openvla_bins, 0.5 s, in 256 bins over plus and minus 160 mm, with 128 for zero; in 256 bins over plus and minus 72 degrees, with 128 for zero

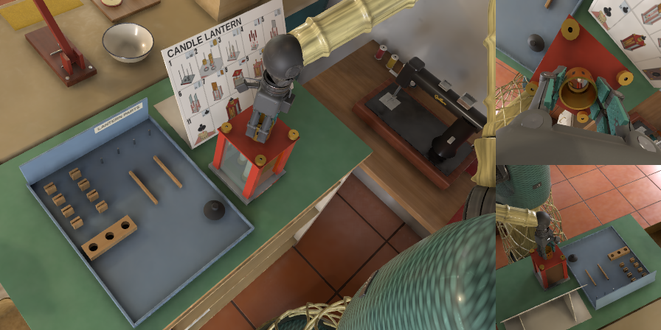R 34 -98 1046, -16 50 85, 41 -75 52, 52. Base. Camera 1056, 17 -51 -85

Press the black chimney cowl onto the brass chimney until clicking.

129 126 125 128 128 128 150 128 128 128
